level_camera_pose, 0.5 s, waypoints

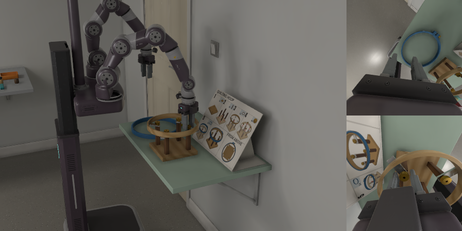R 68 821 1921, 0 100 0, -74 0 -67, 33. L -159 690 2368, -1 100 -1, 73 0 -69, 39. Base. Camera 972, 0 37 93, 100 1 0
R517705730500600500426500433033 L460673842499600499573500431039 B500500500

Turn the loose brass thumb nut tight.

R517705730500600500529500404033
